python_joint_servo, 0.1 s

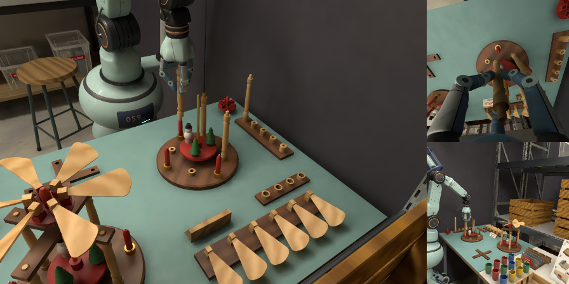R joints -8 -6 123 0 53 -42, 324 50 1022, 0 2 -100, 64 77 1, 13, tips 0 -14 147, 13 7 147, -13 7 147. Torso joints 236. Base. Camera 1016 -296 1432, -65 44 -62, 54 84 4
arm.servo_j([-0.143, -0.097, 2.147, -0.009, 0.928, -0.726])
arm.gripper.move(0.013)
arm.move_thumb(0.000, -0.014, 0.147)
arm.move_index(0.013, 0.007, 0.147)
arm.move_middle(-0.013, 0.007, 0.147)
torso.move(0.236)
base.move(0.000, 0.000, 0.000)

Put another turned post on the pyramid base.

arm.servo_j([0.000, -0.047, 2.140, 0.006, 0.882, -0.840])
arm.gripper.move(0.000)
arm.move_thumb(0.000, -0.006, 0.143)
arm.move_index(0.001, 0.002, 0.142)
arm.move_middle(-0.001, 0.000, 0.140)
